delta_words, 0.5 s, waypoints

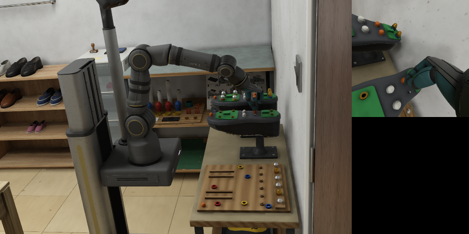R 240 600 1478, 1 100 0, 96 -1 26, 0, tips 12 36 103, 14 45 105, 5 37 59. Base. Camera 790, -4 38 92, 99 11 0

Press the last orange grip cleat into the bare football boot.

R left 44 up 20 near 67 cw 8 tipleft 1 open 12t500486501i499513500m500500504 B500500500
